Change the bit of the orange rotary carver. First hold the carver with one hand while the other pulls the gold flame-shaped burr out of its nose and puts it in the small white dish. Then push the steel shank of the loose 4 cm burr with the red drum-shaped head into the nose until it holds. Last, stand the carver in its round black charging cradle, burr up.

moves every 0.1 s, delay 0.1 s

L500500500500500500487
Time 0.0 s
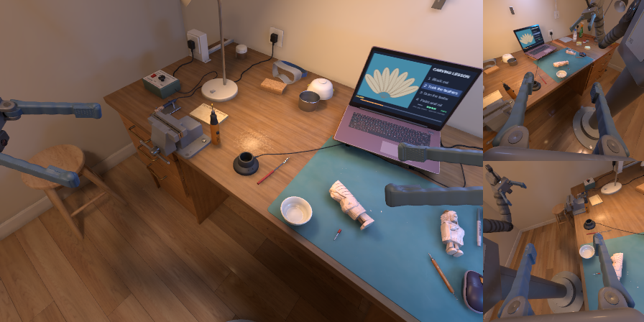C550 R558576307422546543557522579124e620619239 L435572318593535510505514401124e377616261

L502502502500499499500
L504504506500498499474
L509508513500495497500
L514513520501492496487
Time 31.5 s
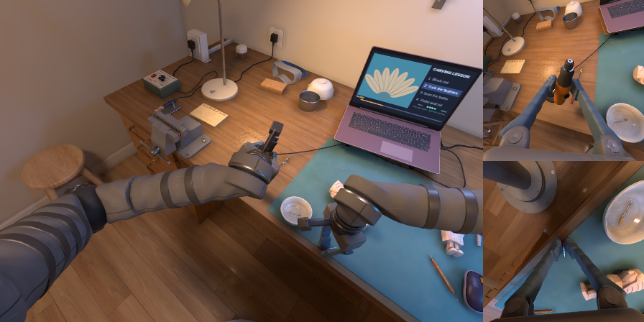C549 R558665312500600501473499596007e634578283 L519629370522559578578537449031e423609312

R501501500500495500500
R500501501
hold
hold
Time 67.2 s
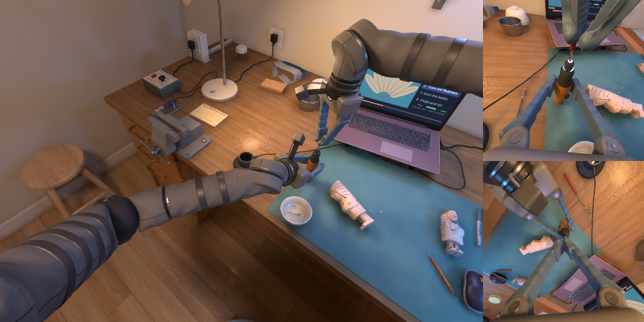C550 R553619366500600501474499596000e610543304 L555646368566549557565500424031e433614305

R501506499
R501502499499499500510
R501497500499497500508
R500494500499494500516
R499492502499488500500
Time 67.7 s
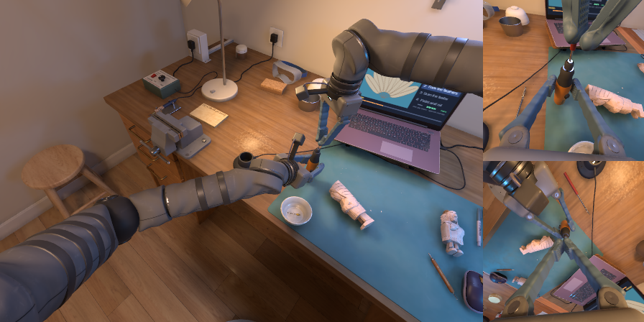C550 R554619365500600501472499596000e610543304 L555646368566549557565500424031e432614305

R499493503500483500524
R499496504500480500500
R499497504500479500500
R499498504500481500500
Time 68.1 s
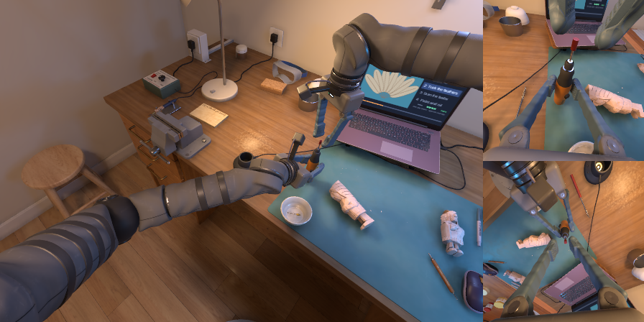C550 R553617366500600500454500589024e609541304 L555646368566549557565500424031e433614305

R499498503500484500500
R500499502500489500500
hold
hold
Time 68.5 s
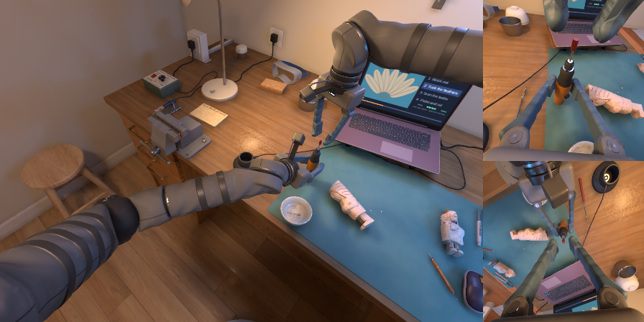C550 R553616367500600500440500580024e608540305 L555646368566549557565500424031e432614305

hold
hold
R500505500
R500510500
R500517500
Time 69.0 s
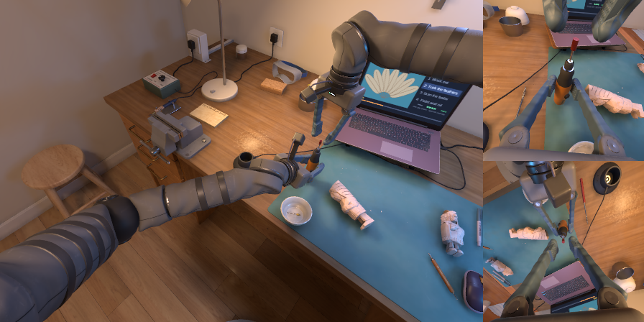C550 R553617367500600500439500579024e608541305 L555646368566549557565500424031e432614305

R500522500
R501526500
R501527500
R500524500
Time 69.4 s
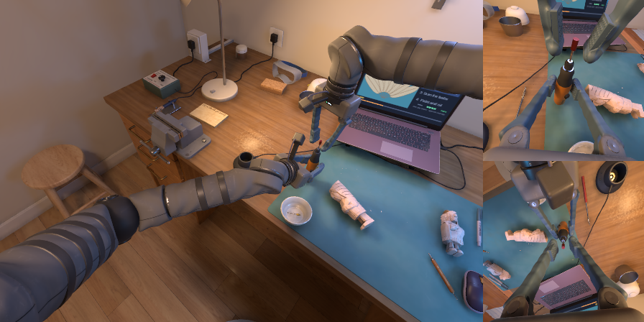C550 R553625367500600500439500579024e608545305 L555646368566549557565500424031e432614305

R500518500
R500511500
hold
hold
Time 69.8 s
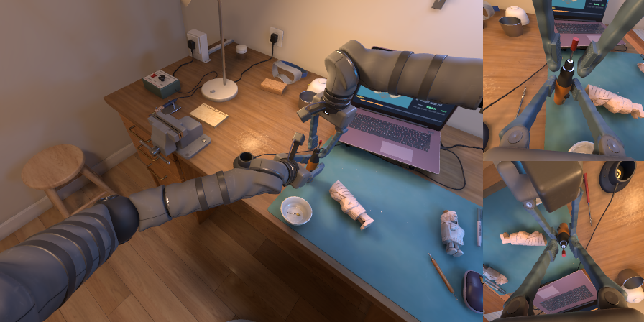C550 R553630367500600500439500579024e607547305 L555646368566549557565500424031e432614305

R500500500500500500476
hold
hold
hold
hold
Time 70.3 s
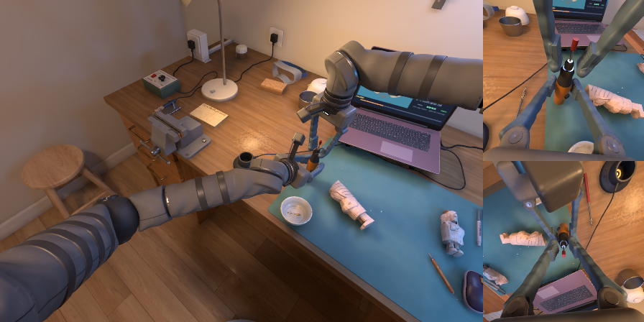C550 R553630367500600500439500579012e607547305 L555646368566549556565500424031e432614305

hold
hold
hold
R500500500500514500500
R500500500500527500500
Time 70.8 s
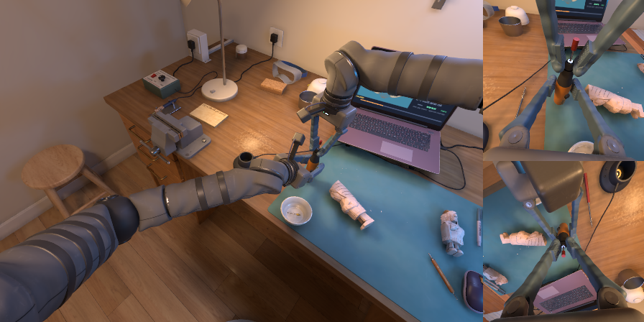C550 R553630367500600500441500581012e607548305 L555646368566549556565500424031e432614305

R500500500500538500500
R500500500500541500500
R500500501500543500500
R500500501500543500500
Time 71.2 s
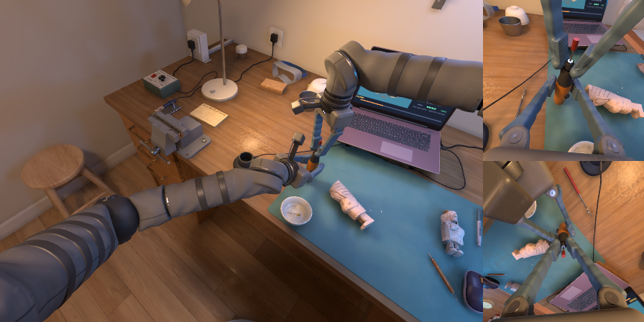C550 R553630367500600500488500599012e608549305 L555646368566549556565500424031e432614305

R500500501500543500500
R500500500500542500500
R500500500500542500500
R500500500500542500500
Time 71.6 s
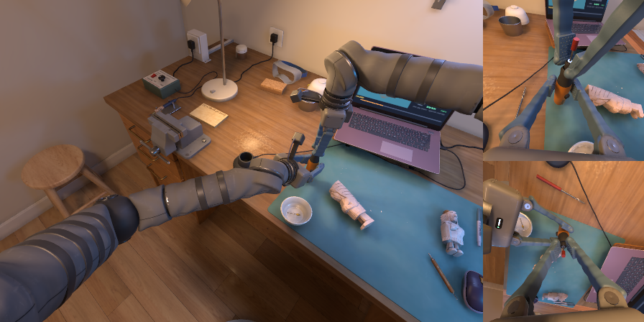C550 R553630367500600500530500595012e608551305 L555646368566549556565500424031e432614305

R500500501500543500500
R500500501500541500500
R500500501500529500500
R500500500500517500510
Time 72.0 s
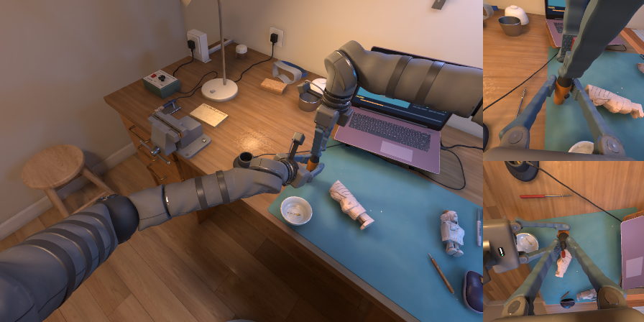C550 R553630367500600500569500573012e608553305 L555646368566549556565500424031e432614305

R501500500500507500508
hold
hold
hold
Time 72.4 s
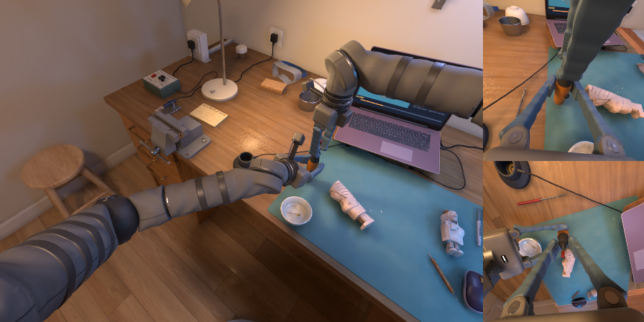C550 R553630367500600500573500568020e608554305 L555646368566549557565500424031e432614305

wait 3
R500497500
R500493500
R500487500
R500483500
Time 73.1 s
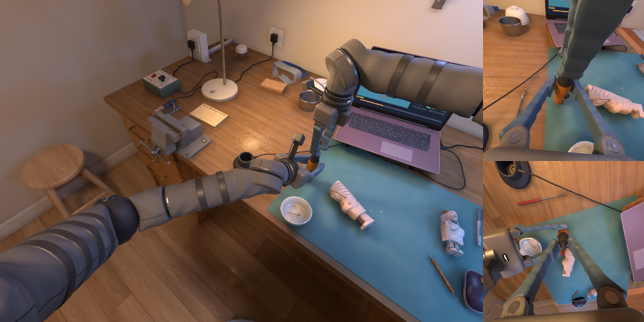C550 R553628367500600500573500568020e608552305 L555646368566549557565500424031e432614304

R500483500
R500486500
R500491500
hold
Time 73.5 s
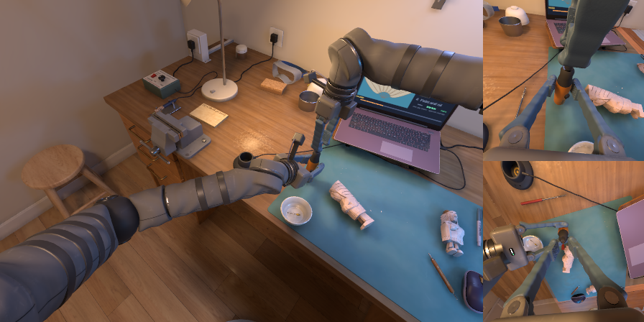C550 R553623367500600500573500569020e609550305 L555646368566549557565500424031e432614305

hold
hold
R500500501500500500480
hold
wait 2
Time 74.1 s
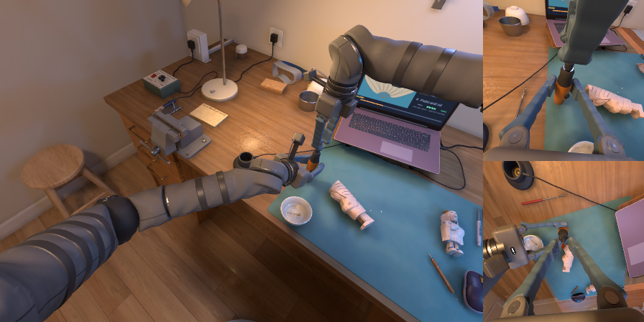C550 R553623367500600500573500569011e609549305 L555646368566549557565500424031e432614305

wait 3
R500499500
R500498500
hold
hold
R500498500500500500516
hold
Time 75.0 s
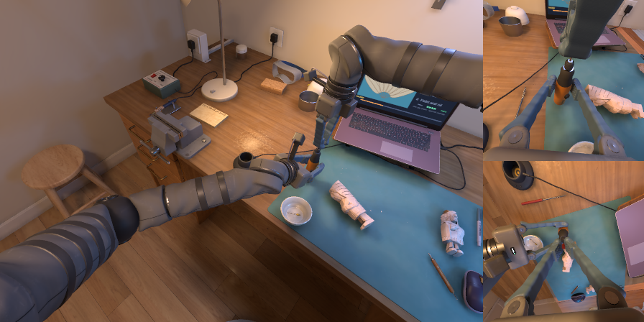C550 R553623367500600500573500569004e609549305 L555646368566549556565500424031e432614304

hold
hold
R500500500
hold
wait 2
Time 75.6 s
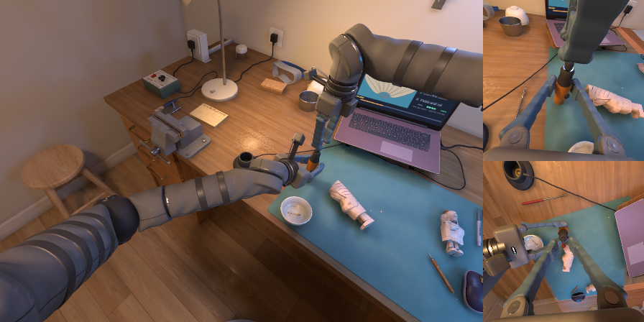C550 R553622367500600500573500569022e609549305 L555646368566549557565500424031e432614304

R500492500500500500510
R500483500500500500519
R500466500 L499499501
R501454498501500500520 L498494501
R502449492502502501500 L495485502e495496503
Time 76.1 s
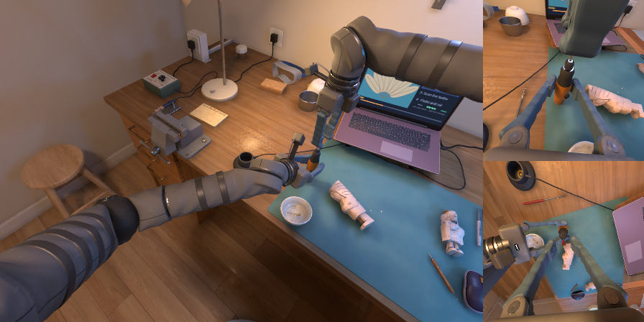C550 R553615367500600500573500568043e609544304 L555646368566549556565500424031e432614305

R504453482504506503503 L492475502
R507465470508510505500 L482470505500499500500
R511477459511514506503 L472469508
R513486452512516507500 L459472513500498500500
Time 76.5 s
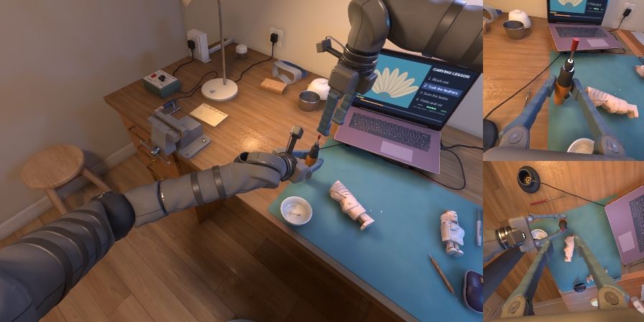C550 R555601360497600507578498563049e619539296 L551638369566550557565500424031e427611307

R513490448513518508500 L448477516500497500500
R513491448513517508500 L440481519500496500500e451486498
R512492451512516508500 L437484519500495500500
R510493461510513506500 L438489519500496500500
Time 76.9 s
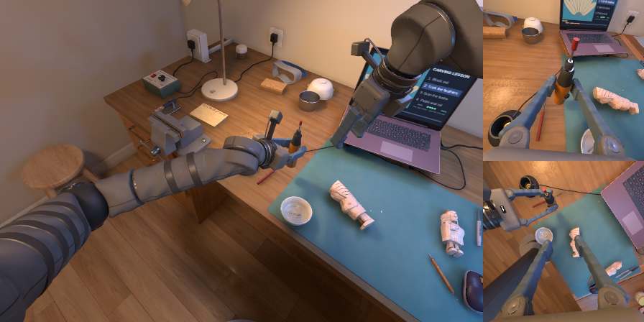C549 R563598348491597524589497546049e638544283 L537631379564550559568500427031e416606311

R507496472507510505500 L441492518501496500500
R504498484 L447498516
R502499492 L454502514
L462506512500499500500
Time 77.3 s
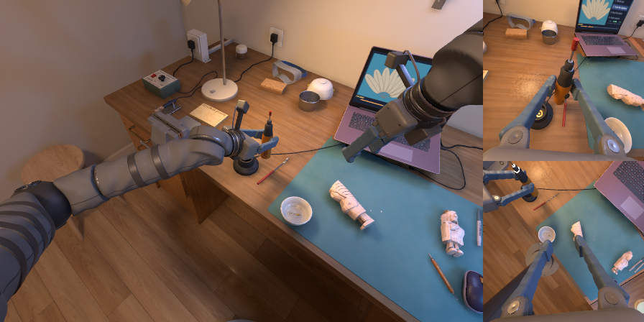C550 R561596335489594533593498536049e640545270 L515628380561549562571500429031e398601304

L469508510
L477507507
L484505505
L491503503
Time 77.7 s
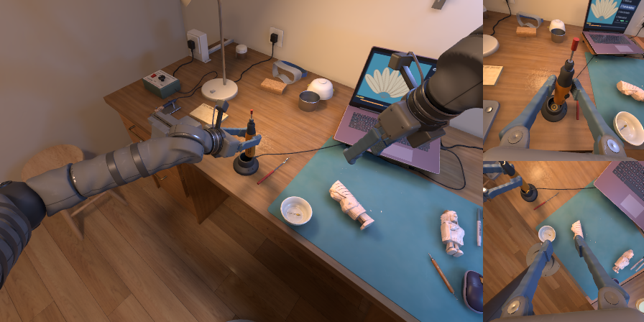C550 R562596334489594533593498536049e640545270 L504631383561549562571500430031e392598302

hold
hold
hold
L499502499
L499504499
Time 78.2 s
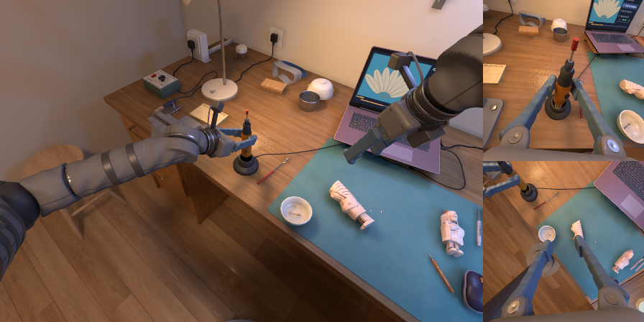C550 R562596334489594533593498536049e640545270 L503631384561549562571500430031e391598302

L499508499
L500510499
L500510499
L500508499
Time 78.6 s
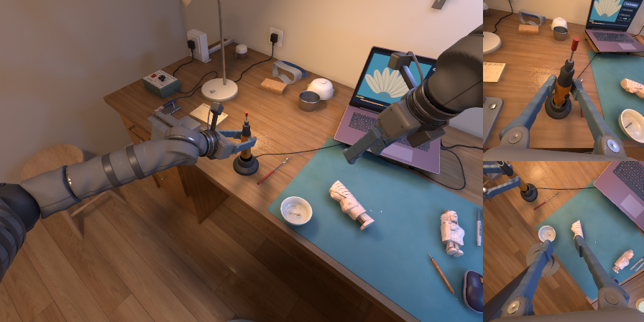C550 R562596334489594533593498536049e640545270 L503634383561549562571500430031e391599301

L500505500
L500503500
hold
hold
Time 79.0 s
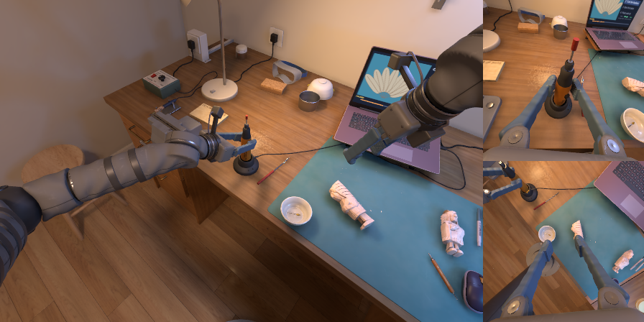C550 R562596334489594533593498536049e640545270 L503636383561549562571500430031e391600300

hold
L500503500
L500507500
L500513500e503509495
L500516500
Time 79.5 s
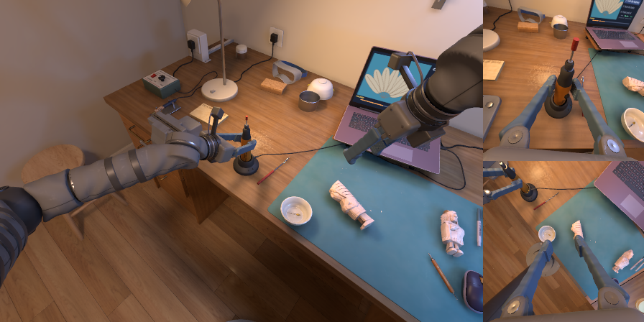C550 R562596334489594533593498536049e640545270 L503638383561550562571500430031e392601300

L500515500
L500513500
L500510500
L500507499
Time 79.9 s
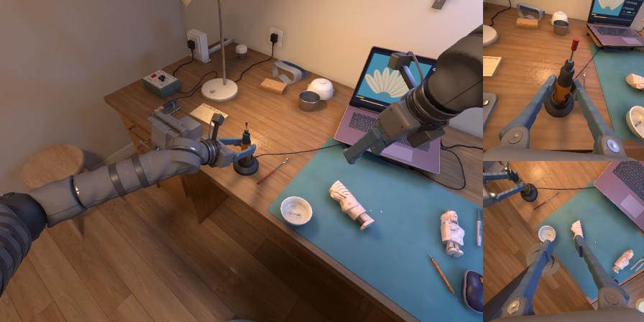C550 R562596334489594533593498536049e640545270 L503642383561549562571500430031e393603299

L500504499
L500502500
hold
hold
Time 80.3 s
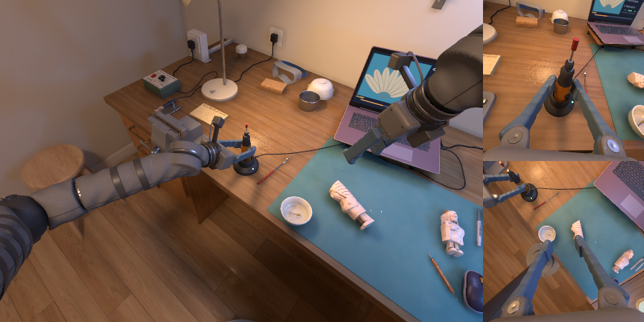C550 R562596334489594533593498536049e640545270 L503643383561549562571500430031e393604298

L500501500500500500539
hold
hold
hold
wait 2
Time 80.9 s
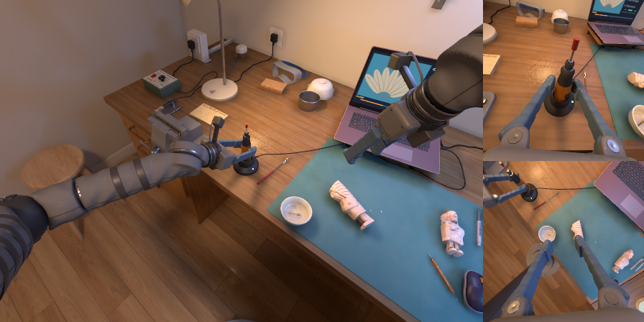C550 R562596334489594533593498536049e640545270 L503644383561549562571500430070e393604298

L500500500
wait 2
L498498498
L495496495
L490492490
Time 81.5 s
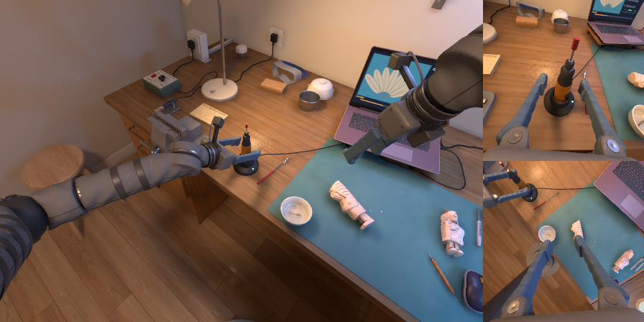C549 R565596339489594533593498536049e643546275 L506644387561549562571500430070e396604302

L486487485
L481481480
L477475477
L476471476
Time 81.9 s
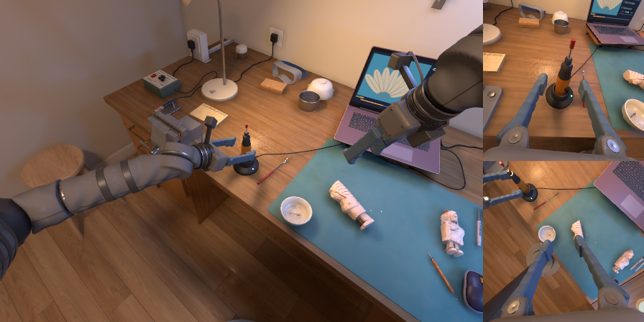C550 R562596334489594533593498536049e640545270 L497638377561549562571500430070e385601294

L477470477
L482474482
L487481486
L493489492
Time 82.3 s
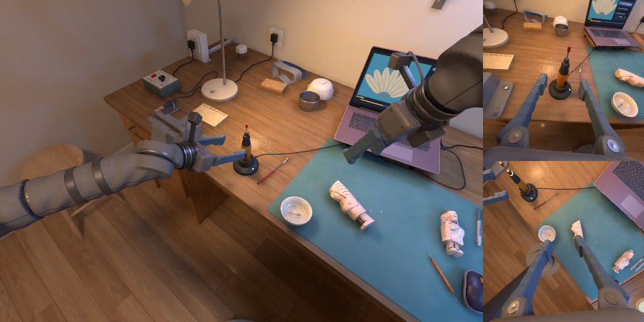C550 R562596334489594533593498536049e640545270 L490629370561549562571500430070e377595291

hold
hold
hold
L500500500
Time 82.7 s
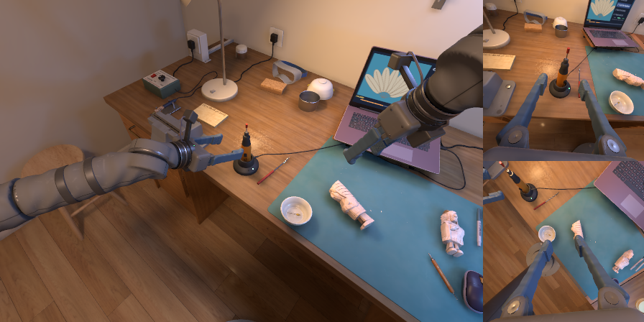C550 R562596334489594533593498536049e640545270 L489628369561549562571500430070e376594290

hold
hold
hold
hold
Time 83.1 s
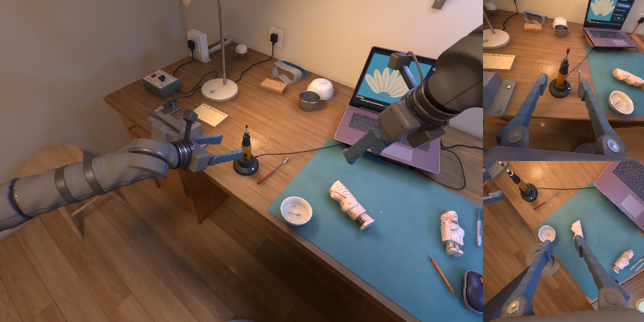C550 R562596334489594533593498536049e640545270 L489628369561549562571500430070e376594290

hold
hold
hold
hold
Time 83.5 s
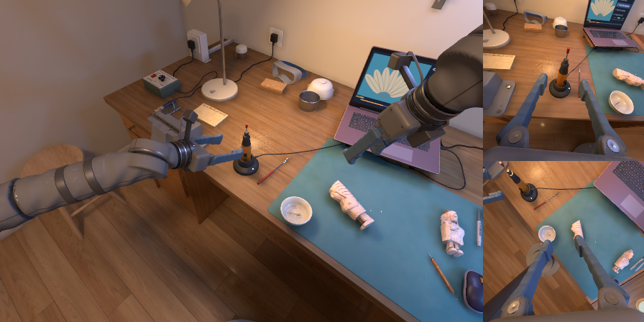C550 R562596334489594533593498536049e640545270 L489628369561549562571500430070e376594290

done
